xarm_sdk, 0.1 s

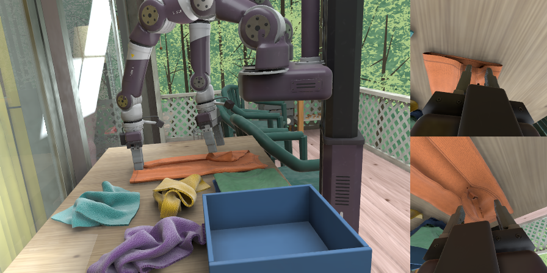R 245 45 62, -18 1 -98, -9 -100 0, 70. L 491 150 23, -1 0 -100, 41 -91 0, 33. Base. Camera -37 1046 373, 29 -92 -26, -96 -28 -8
right.set_servo_cartesian([244.9, 44.9, 61.7, 179.9, 10.4, -5.0])
right.set_gripper_position(629)
left.set_servo_cartesian([490.9, 150.3, 23.0, -179.8, 0.8, 24.2])
left.set_gripper_position(297)
base.move(0.0, 0.0, 0.0)

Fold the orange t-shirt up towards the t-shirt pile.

right.set_servo_cartesian([245.1, 44.7, 61.5, 179.8, 10.0, -5.0])
left.set_servo_cartesian([491.2, 150.1, 23.1, -179.7, 0.8, 24.2])
